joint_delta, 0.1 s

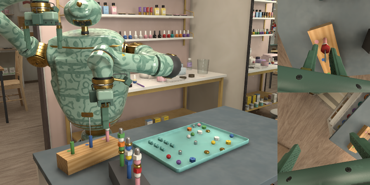R joints 145 24 -91 98 -93 125 -147, 403 -75 354, 0 0 -100, 0 100 0, 110. L joints 98 34 -77 88 129 -125 25, 566 183 112, -1 0 -100, 95 32 -1, 26. Torso joints 229. Base. Camera 1378 374 410, -97 -9 -23, -9 100 -1

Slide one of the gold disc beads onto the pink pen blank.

R500500500501500500500500 L526498494495530485509500 B500500500
